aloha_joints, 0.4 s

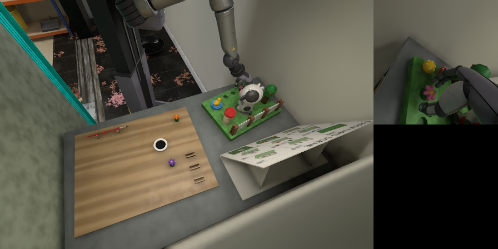R joints 115 -11 -7 95 -25 20 32, 557 -118 49, 0 2 -100, 99 10 0, 43, tips 13 11 105, 20 67 105, 5 67 105, -8 34 55. Torso joints 826. Base. Camera 387 -808 702, -9 53 -84, 98 19 1
[1.999, -0.188, -0.117, 1.664, -0.443, 0.356, 0.559, 0.54, 0.013, 0.011, 0.105, 0.020, 0.067, 0.105, 0.005, 0.067, 0.105, -0.008, 0.034, 0.055, 0.826, 0.000, 0.000, 0.000]

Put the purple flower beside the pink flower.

[2.250, -0.117, -0.151, 2.031, -0.487, 0.489, 0.532, 0.57, 0.013, 0.010, 0.105, 0.020, 0.068, 0.105, 0.005, 0.069, 0.105, -0.008, 0.034, 0.054, 0.826, 0.000, 0.000, 0.000]
